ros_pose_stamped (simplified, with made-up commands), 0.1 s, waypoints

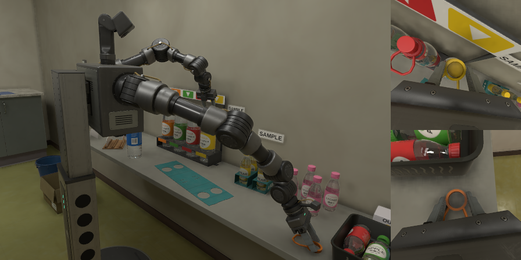R 493 -779 19, 23 -56 -79, -92 -38 0, 49. L 656 43 352, 45 21 -87, 44 -90 1, 49. Base. Camera -311 -1148 629, 57 78 -27, 81 -58 4
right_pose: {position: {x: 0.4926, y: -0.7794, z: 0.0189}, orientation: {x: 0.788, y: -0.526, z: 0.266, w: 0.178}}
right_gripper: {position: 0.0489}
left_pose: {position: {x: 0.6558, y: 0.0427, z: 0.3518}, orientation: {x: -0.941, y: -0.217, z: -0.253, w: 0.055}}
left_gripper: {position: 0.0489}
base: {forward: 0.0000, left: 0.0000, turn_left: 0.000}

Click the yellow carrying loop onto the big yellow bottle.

right_pose: {position: {x: 0.4930, y: -0.7791, z: 0.0189}, orientation: {x: 0.788, y: -0.526, z: 0.265, w: 0.178}}
right_gripper: {position: 0.0388}
left_pose: {position: {x: 0.6563, y: 0.0431, z: 0.3502}, orientation: {x: -0.941, y: -0.216, z: -0.254, w: 0.059}}
left_gripper: {position: 0.0387}
